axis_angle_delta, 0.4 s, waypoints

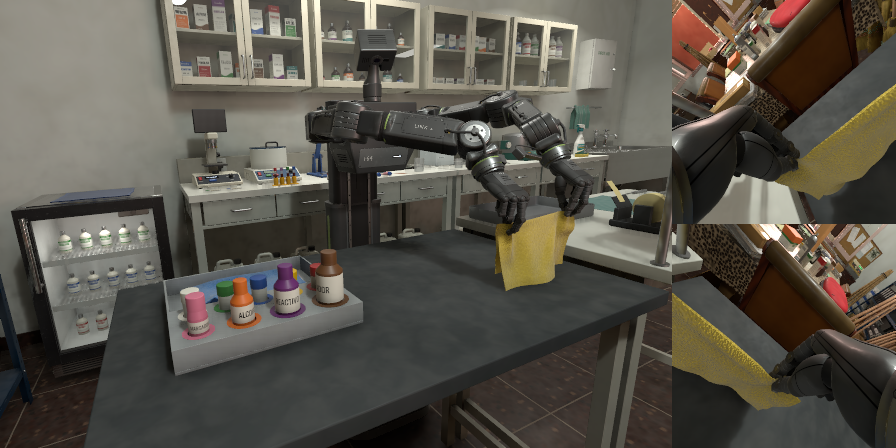R 711 -73 126, 1 0 -100, 100 0 1, 0, tips 12 35 105, 21 41 105, 5 44 106, -8 36 47, -18 35 43. L 714 110 140, 1 0 -100, -100 0 -1, 0, tips 13 -32 105, 21 -39 105, 6 -40 106, -9 -36 47, -18 -35 43. Base. Camera 1227 -710 327, -88 41 -23, 43 90 -4

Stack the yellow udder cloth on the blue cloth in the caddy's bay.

right position: -7.0 -1.7 8.0; rotation: -0.05 -0.03 1.00 1.0; thumb: 0.7 3.9 -2.4; index: -0.8 -1.8 -1.0; middle: -0.3 -2.0 -1.3; ring: 0.0 -0.1 0.0; little: 0.1 -0.1 0.1
left position: -6.9 -1.7 7.9; rotation: 0.08 0.00 1.00 0.5; thumb: 0.6 -3.8 -2.3; index: -0.8 1.7 -1.0; middle: -0.4 1.9 -1.3; ring: 0.0 0.0 0.0; little: 0.0 0.0 0.0
base: 0.0 0.0 0.0
